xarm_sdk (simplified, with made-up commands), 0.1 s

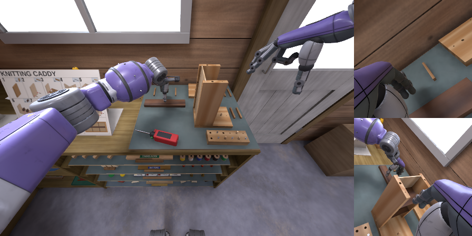R 442 -249 335, 0 0 -100, 82 57 1, 96, tips 15 -13 123, 24 106 124, 6 106 125, -10 40 66. L 690 64 88, 0 0 -100, -100 1 0, 64, tips 15 -8 125, 21 -86 125, 4 -86 125, -12 -88 122. Base. Head 0 49. Camera 161 0 500, 66 0 -75, 0 -100 0
right.set_servo_cartesian([442.0, -249.2, 335.2, 179.7, -0.1, 124.7])
right.set_gripper_position(850)
right.move_thumb(14.7, -12.7, 122.8)
right.move_index(23.6, 106.0, 124.2)
right.move_middle(6.4, 106.4, 125.0)
right.move_ring(-9.9, 40.5, 65.6)
left.set_servo_cartesian([690.4, 63.7, 87.9, -179.9, 0.0, -90.8])
left.set_gripper_position(564)
left.move_thumb(14.9, -7.6, 124.6)
left.move_index(21.1, -86.0, 125.5)
left.move_middle(4.1, -86.5, 125.3)
left.move_ring(-12.0, -87.7, 121.8)
base.move(0.0, 0.0, 0.0)
head.move(0.0, 49.0)

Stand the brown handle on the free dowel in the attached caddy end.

right.set_servo_cartesian([441.8, -249.3, 335.2, 179.7, -0.1, 124.7])
right.move_thumb(14.8, -12.6, 122.9)
right.move_index(23.0, 105.6, 124.5)
right.move_middle(6.6, 106.4, 124.9)
right.move_ring(-9.9, 40.5, 65.7)
left.set_servo_cartesian([694.8, 68.0, 61.5, -179.7, 0.1, -90.7])
left.set_gripper_position(566)
left.move_thumb(15.1, -7.3, 124.6)
left.move_index(21.0, -86.1, 125.5)
left.move_middle(3.3, -86.3, 125.0)
left.move_ring(-12.1, -87.5, 121.8)
base.move(0.1, -0.2, 0.0)
head.move(-0.1, 48.8)
